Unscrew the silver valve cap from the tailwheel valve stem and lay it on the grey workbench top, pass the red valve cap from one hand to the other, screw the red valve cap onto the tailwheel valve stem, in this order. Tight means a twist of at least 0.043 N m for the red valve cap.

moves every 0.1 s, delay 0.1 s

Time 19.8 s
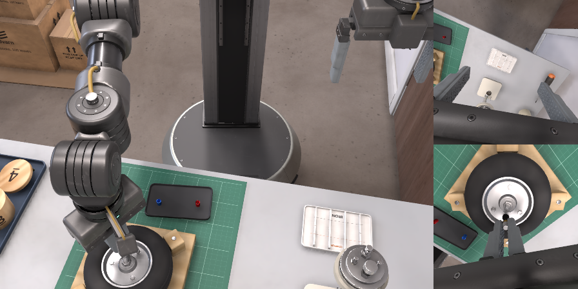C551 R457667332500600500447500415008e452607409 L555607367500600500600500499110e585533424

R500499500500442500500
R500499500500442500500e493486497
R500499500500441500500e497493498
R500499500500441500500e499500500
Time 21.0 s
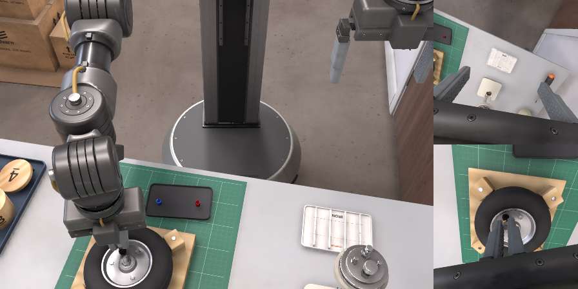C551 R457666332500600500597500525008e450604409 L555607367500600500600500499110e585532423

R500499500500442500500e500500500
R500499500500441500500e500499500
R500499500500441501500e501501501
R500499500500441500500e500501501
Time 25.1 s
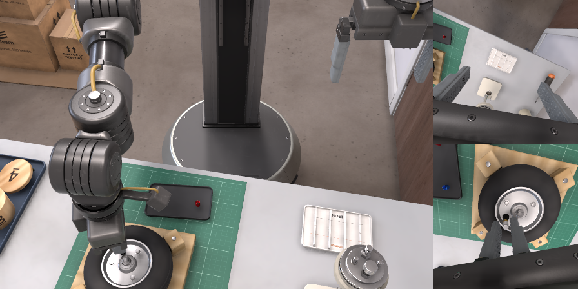C551 R457666332500600500512500401016e454604409 L555607367500600500600500499110e584533424

R500500500500556500500e502500500
R500500500500556500500e502499501
R500499500500556500500e501499500
R500499500500553500500e500501500
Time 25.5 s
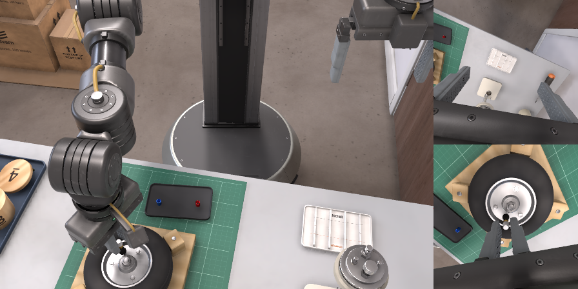C551 R457666332501600500430500429016e454604409 L555607367500600500600500499110e584533424

R500500500500534500500
hold
hold
R501500500500500500484
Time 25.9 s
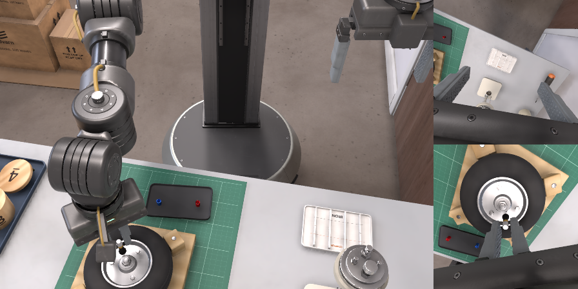C551 R457666332501600500412501453016e454604409 L555607367500600500600500499110e584533424

hold
hold
hold
hold
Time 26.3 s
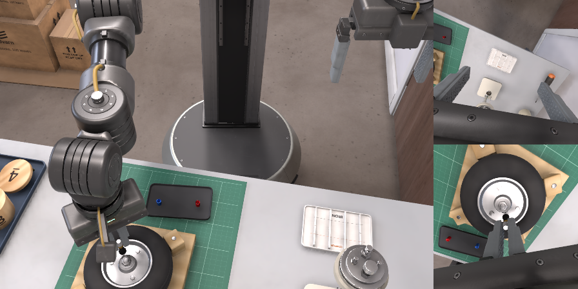C551 R457666332501600500412500453008e454603409 L555607367500600500600500499110e584533424

hold
R500499501500496500500
R500499500500477500500
R500499500500456500500
R500499500500444500500
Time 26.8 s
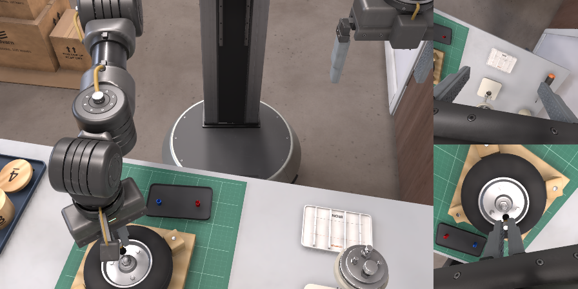C551 R457666332500600500418500442008e454605409 L555607367500600500600500499110e584533424

R500499500500441500500
R500499500500441500500
R500499501499442500500e491495498
R500499500500442500500e497500501
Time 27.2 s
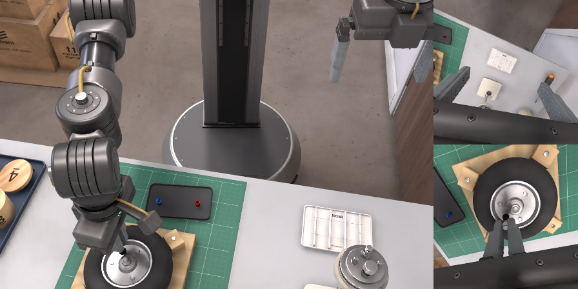C551 R457666332500600500486500401008e451604409 L555607367500600500600500499110e584533424

R500499500500442500500e501501500
R500499500500442500500e501500500
R500499500500442500500e501500500
R500499500500441500500e500500500
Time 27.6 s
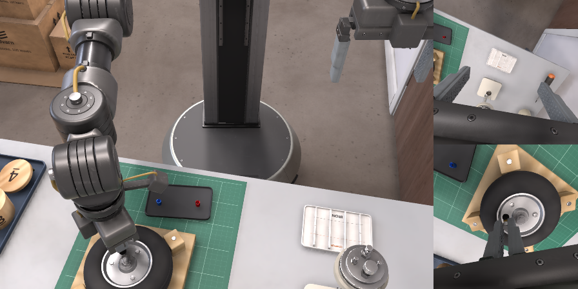C551 R457666332500600500563500422008e450604409 L555607367500600500600500499110e584533424

R500499500500442500500e500499500
R500499500500442500500e500499500
R500499500500442500500e500499500
R500499500500442500500e499499500
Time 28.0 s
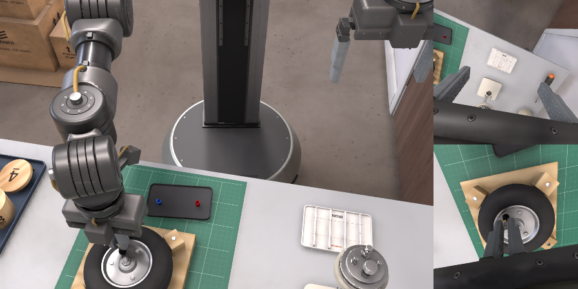C551 R457666332500600500600500495008e450604409 L555607367500600500600500499110e584533424

R500499500500441500500e499500500
R500499500500441500500e500500499
R500499500500441500500e500500500
R500499500500442500500e500500500
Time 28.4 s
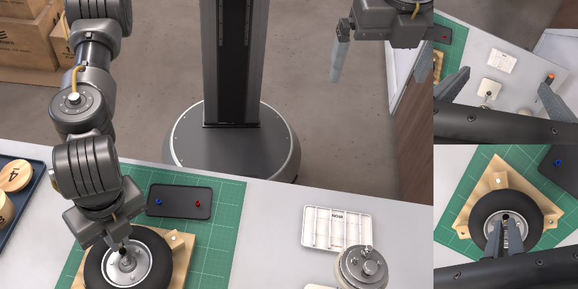C551 R457666332500600500571500570008e450604409 L555607367500600500600500499110e585533424

R500499500500441500500e499500500
R501499500500442500500e500500500
R501499500500442500500e500499500
R501499500500441500500e500500501
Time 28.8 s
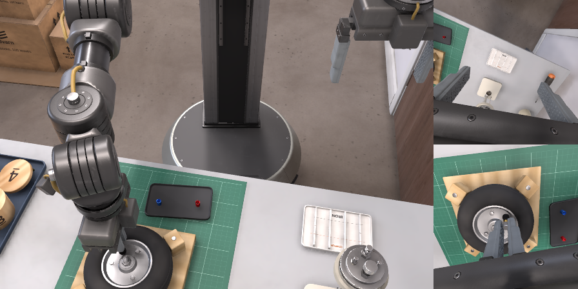C551 R457666332500600500486500599008e449604409 L555607367500600500600500499110e584533424

R501499500500441500500e500501501
R500499500500442500500e500500500
R500499500500444500500e498496500
R500499500500456500500e498496500
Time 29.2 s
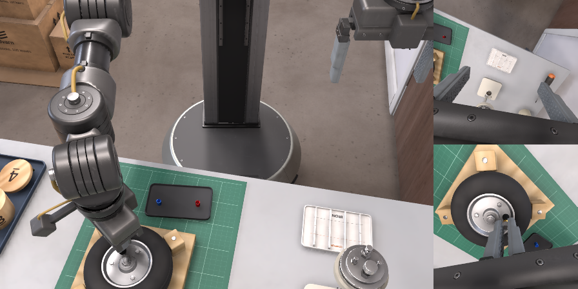C551 R457666332500600500424500565008e449604409 L555607367500600500600500499110e585533424

R500499500500471500510e499500501
R500499501500486500508
hold
R500500501
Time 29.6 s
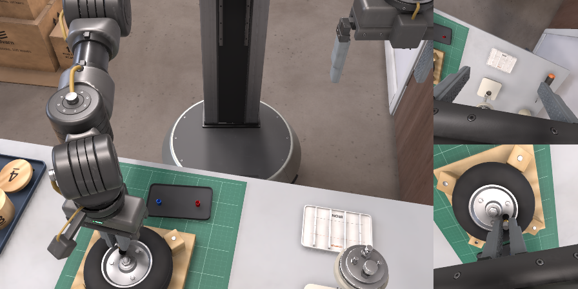C551 R457666332500600500403500524018e449604409 L555607367500600500600500499110e585533424

hold
hold
R500500500500522500500
R500500500500544500500
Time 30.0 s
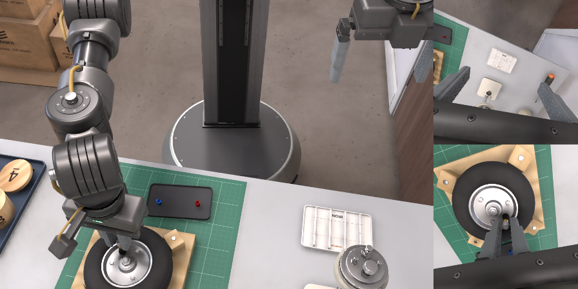C551 R457666332500600500404500526016e449604409 L555607367500600500600500499110e585533424

R500500500500556500500
R500500500500556500500
R501500500500555500500
R501500501500555500500
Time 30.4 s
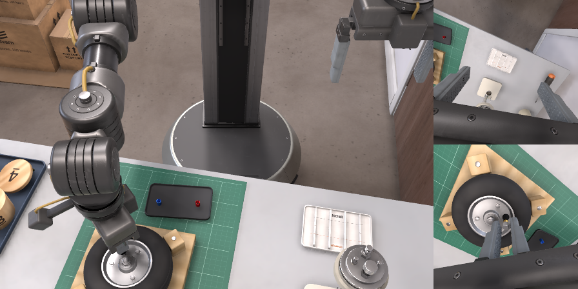C551 R457666332500600500450500586016e452607409 L555607367500600500600500499110e584533424

R500499501500555500500
R499500500500555501500e504491500
R500499500500555501500e502494499
R500500501500555500500e501499499
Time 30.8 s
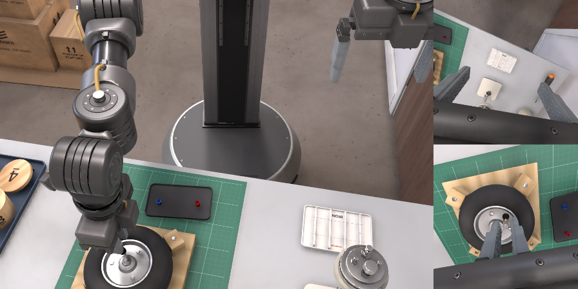C551 R457666332500600500526500597016e454605409 L555607367500600500600500499110e584533424

R500500500500555500500e499500500
R500500500500556500500e499499500
R500500500500556500500e498500500
R500499500500556500500e498499500
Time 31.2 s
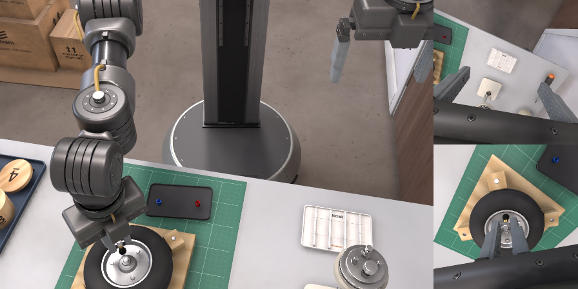C551 R457666332500600500587500550016e454604409 L555607367500600500600500499110e584533424

R500500501500555500500e499501499
R500500500500556500500e499500501
R500500500500556500500e498501501
R499500500500556500500e498498500
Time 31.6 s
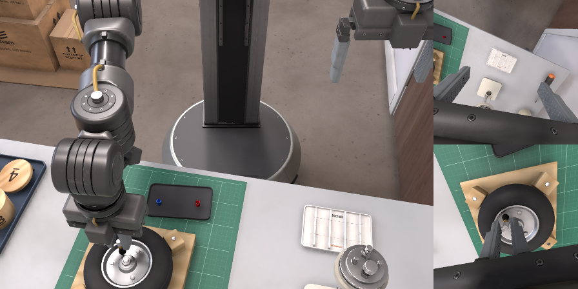C551 R457666332499600500597501474016e454604409 L555607367500600500600500499110e585533424

R500500500500556500500e499499501
R500500500500556500500e500501501
R500500500500555500500
R500499500500556500500e501499501
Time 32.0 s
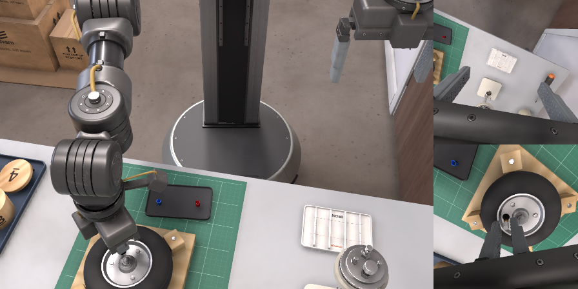C551 R457666332500600501549501413016e453604409 L555607367500600500600500499110e584533424

R501499500499557500500e501505501
R500501500499556500500e501506502
R500500500500555500500e499500501
R500500500500555500500e500499500
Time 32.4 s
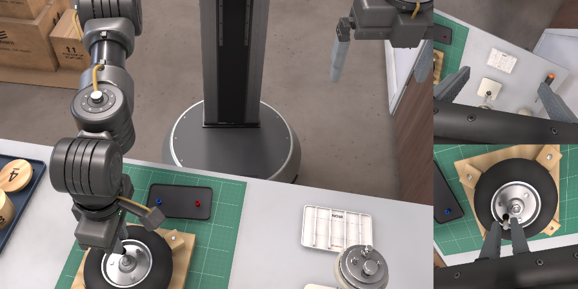C551 R457666332500600500463500407016e454604409 L555607367500600500600500499110e585533423

R500500500500556500500e501499500
R500500500500552500500e501500501
R500500500500534500500
R500499500500514500500
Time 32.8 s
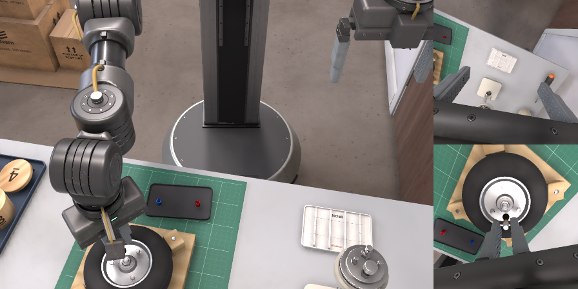C551 R457666332500600500415500448016e454604409 L555607367500600500600500499110e584533424

hold
R500500500500500500484
hold
hold
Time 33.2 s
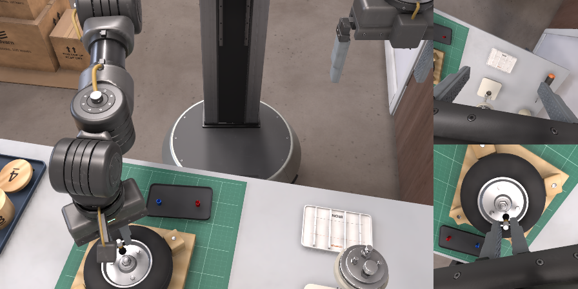C551 R457666332500600500412500453009e454603409 L555607367500600500600500499110e584533424

hold
R500500500500496500500
R500500500500477500500e499507502
R500500500500456500500e499507502
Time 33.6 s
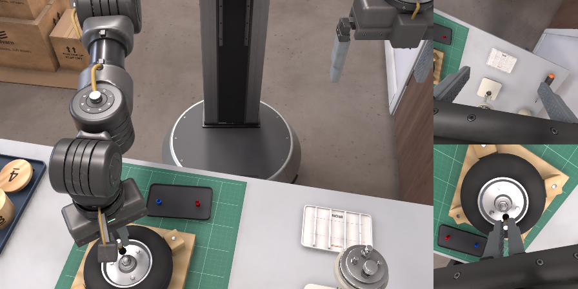C551 R457666332500600500414500448008e454603409 L555607367500600500600500499110e584533424

R500500501500444500500e500505501
R500500501500441500500e500501500
R500500500500441500500
R500500500500441500500e498500499
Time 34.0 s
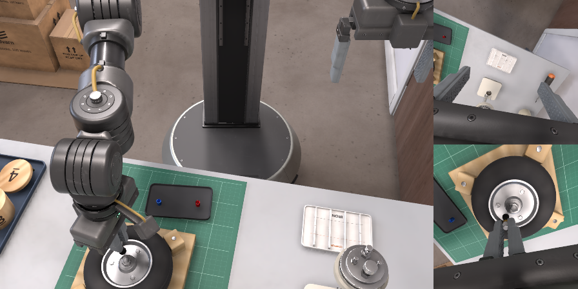C551 R457666332500600500476500403008e454605409 L555607367500600500600500499110e584533424

R500500500500442500500e500499500
R500500500500442500500
R500500500500442500500e499502499
R500500500500441500500e502500499 L500500500500503500500
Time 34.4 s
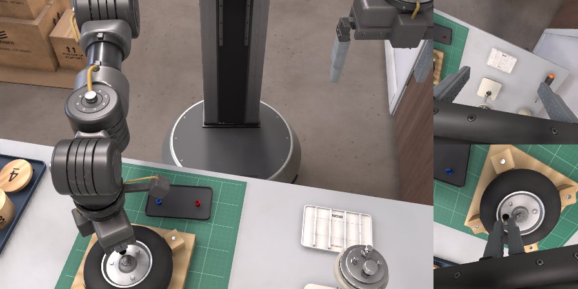C551 R457666332500600500555500416008e453606409 L555607367500600500600500499110e585533423

R500500500500442500500e503496499 L500500500500521500500
R500500500500444500500e502497499 L500500500500540500500
R500500500500445500500e503496499 L499500500500550500500
R500499500500445500500e501500500 L500499500500552500500
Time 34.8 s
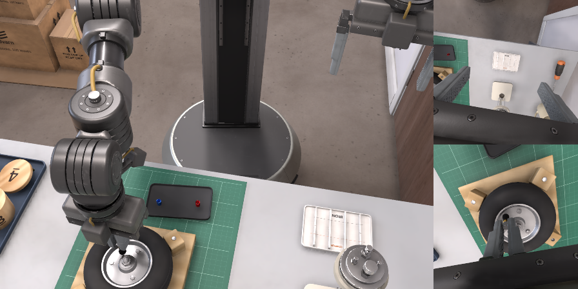C551 R457666332500600500598500482008e453605409 L555607367500600500593500463110e584531424

R500499500500443500500 L500499500500553500500e500498501
R500499500500442500500 L500500500500554500500
R500499500500442500500 L500501500500555500500e501502499
R500499500500442500500 L501499500500555500500e500502499
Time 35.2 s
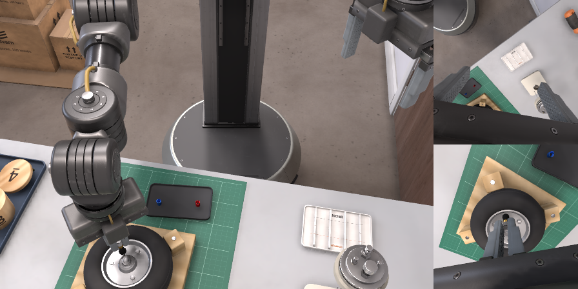C551 R457666332500600500581500559008e452607409 L555607367500600500542500409110e583529426

R500499500500441500500e493492498 L500499500500555500500e501502499
R500499500500442500500e496497499 L500500500500554500500e500500500
R500499500500441500500e498499501 L500500500500555500500
R500499500500442500500e498498500 L501500501500555500500e500499500
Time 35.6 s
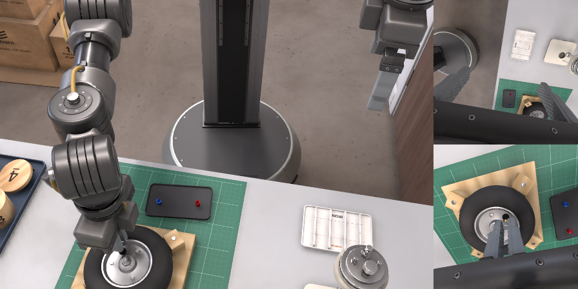C551 R457666332500600500511500599008e449604409 L555607367500600500466500406110e583530425

R500499500500441500500e499499501 L500499501500555500500
R500499500500442500500e499501500 L500500500500555500500e500501499
R501499500500441500500e499500500 L500499500500556500500e500501499
R501499500500442500500e499499500 L500500500500555500500e502502498
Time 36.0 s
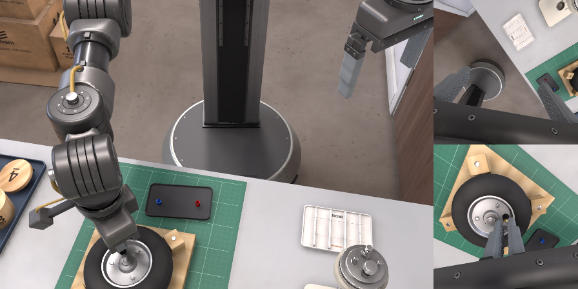C551 R457666332500600500427500568008e449604409 L555607367500600500406500467110e583530426

R500499500500454500500 L501500500500555500500e501500500
R500499500500469500510e500498500 L501500501500554500500
R500499500500484500508 L500500501500538500500e500499501
L500499500500517500500
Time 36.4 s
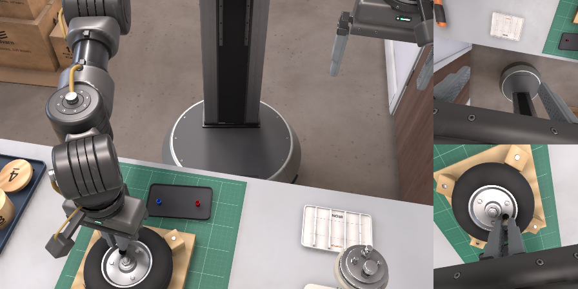C551 R457666332500600500403500525018e449603409 L556607367500600500407500536110e582529426

R500500500500499499500 L499500500
hold
hold
hold
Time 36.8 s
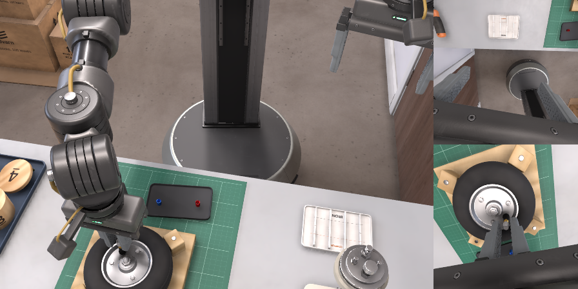C551 R457666332501600500403501524016e449603408 L555607367500600500408500539110e583529426

R500500500500522500500
R500500500500544501500
R500500500500555501500
R500499501500556500500
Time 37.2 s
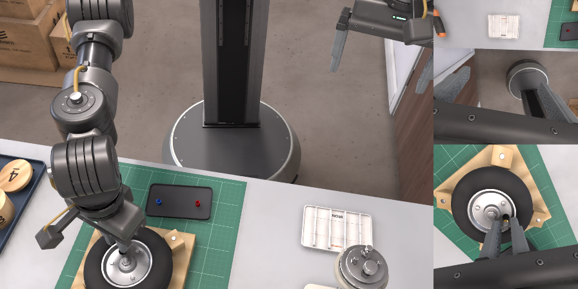C551 R457666332500600500426500568016e451606409 L555607367500600500408500538110e583529426

R501500501500555500500
R501500501500555500500
R500499500500556501500
R500499500500555501500e504489498
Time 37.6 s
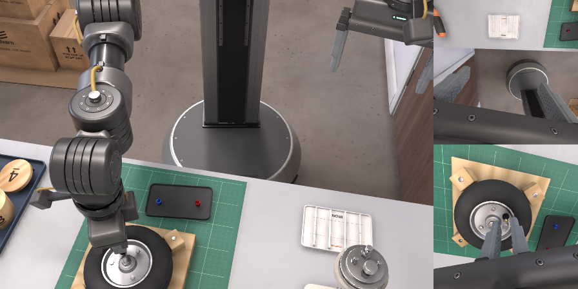C551 R457666332500600500487500599016e453607410 L555607367500600500408500538110e583529426

R500499500500555501500e501495499
R499500501500555500500e500500499
R499500500500555500500e499498500
R501500500500555500500e499499500
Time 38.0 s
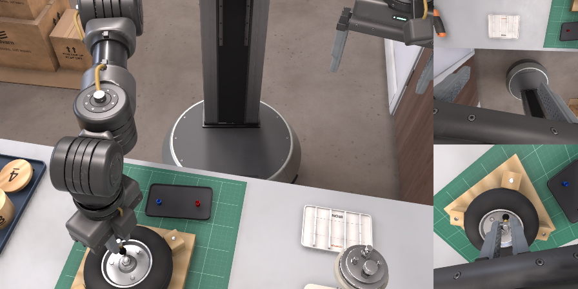C551 R457666332500600500568500573016e454604409 L555607367500600500408500538110e583529426

R500500500500555500500e498500500
R500499500500556500500e498500501
R500499500500556500500e498499501
R500500501500556499500e500500500
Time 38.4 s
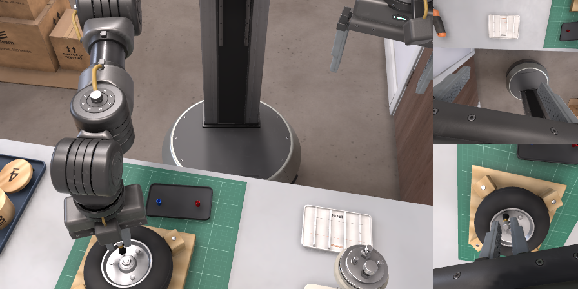C551 R457666332499600500599501513016e454604409 L555607367500600500408500538110e582529426

R500500501500556499500e500501500
R500500500500555500500e499500500
R500500500500556500500e500500499
R500500500500556500500e500500500
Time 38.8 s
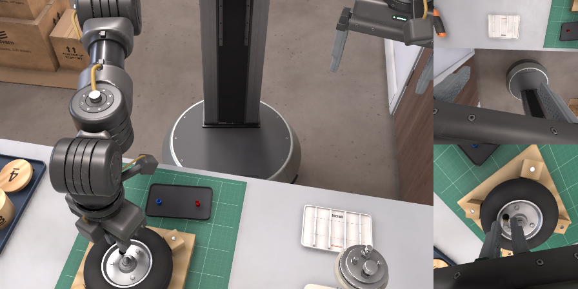C551 R457666332500600501579500438016e454604409 L555607367500600500408500538110e583529426

R501499500500556500500e501500501
R500500500500555500500e500500500
R500500500500555500500e501500501
R500500500500556500500e501499500
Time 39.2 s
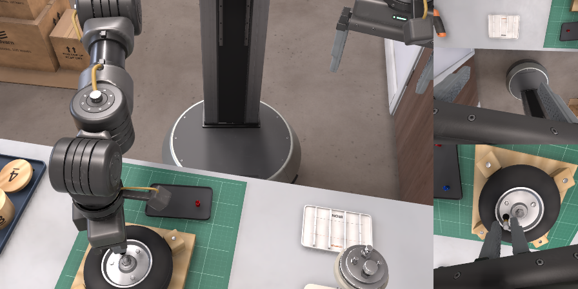C551 R457666332500600500512500401016e454604409 L555607367500600500408500538110e583529426

R500499500499556500500e503501500
R500500500499555500500e503503500
R500500500500555500500e501501501
R500500500500551500500e500501499
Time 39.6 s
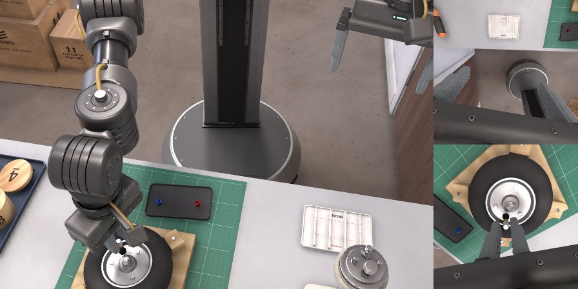C551 R457666332500600500430500429016e455604409 L555607367500600500408500538110e583529426

R500499499500533500500
R500500500500513500500e500501501
hold
R500501501500500500484
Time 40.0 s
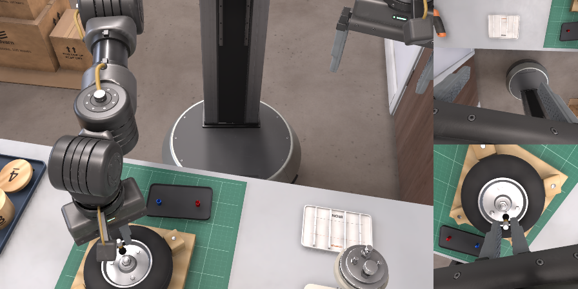C551 R457666332500600499412500453016e455603409 L555607367500600500408500538110e583529426

hold
hold
hold
R500500500500496500500
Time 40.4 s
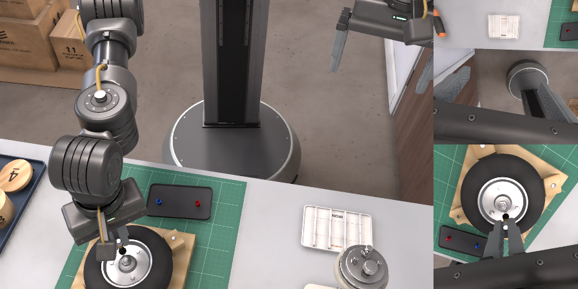C551 R457666332500600499412500453008e455605409 L555607367500600500408500538110e583529426

R500500500500477500500
R500500500500456500500
R500499500500444500500
R500499500500441500500
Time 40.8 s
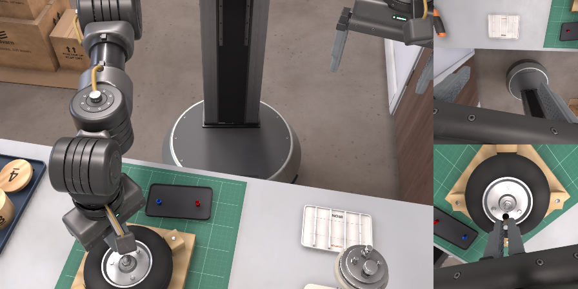C551 R457666332500600500447500415008e453607410 L555607367500600500408500538110e583529426

R500499500500441500500
R500499500500442500500
R500499500500442500500e495489498
R500499500500441500500e498495499
